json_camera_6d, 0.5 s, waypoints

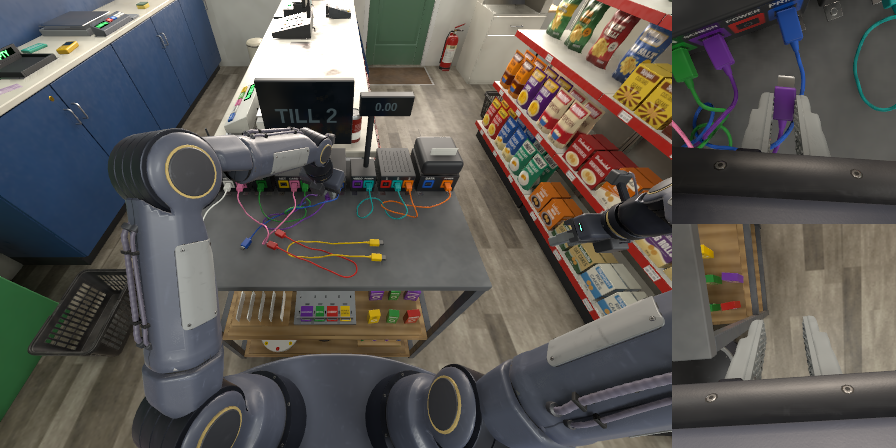R 524 39 598, 0 31 95, 100 0 0, 31. L -22 -91 775, 14 34 93, 91 32 -25, 17. Base. Head 0 52. Camera 1506, 0 -62 -79
{"right": {"position": [0.524, 0.039, 0.598], "rotation": [-0.004, -0.949, 0.315, 1.000, -0.005, -0.002], "gripper": 0.031}, "left": {"position": [-0.022, -0.091, 0.775], "rotation": [0.382, -0.885, 0.267, 0.914, 0.318, -0.252], "gripper": 0.017}, "base": [0.000, 0.000, 0.000], "head": [-0.002, 0.902]}

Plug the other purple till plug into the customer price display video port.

{"right": {"position": [0.523, 0.038, 0.599], "rotation": [0.000, -0.950, 0.314, 1.000, 0.000, 0.002], "gripper": 0.031}, "left": {"position": [0.060, -0.098, 0.789], "rotation": [0.010, -0.949, 0.314, 1.000, 0.007, -0.009], "gripper": 0.000}, "base": [0.001, 0.000, -0.001], "head": [-0.003, 0.899]}
